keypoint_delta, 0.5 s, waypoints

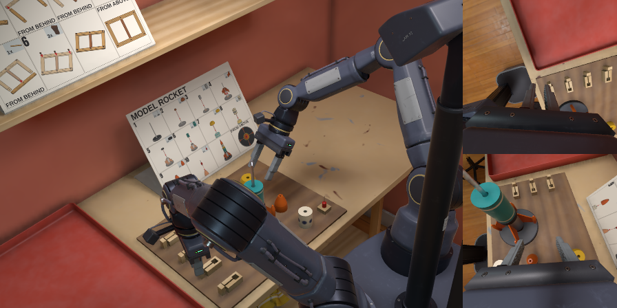R 0 1013 1241, -46 82 -34, -59 1 81, 66. L -159 978 865, 0 100 1, -36 -1 93, 17. Base. Camera 1167, -5 61 79, 100 8 0

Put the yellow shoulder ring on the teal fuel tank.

R476587627505508506505507517 L500500500 B500500500
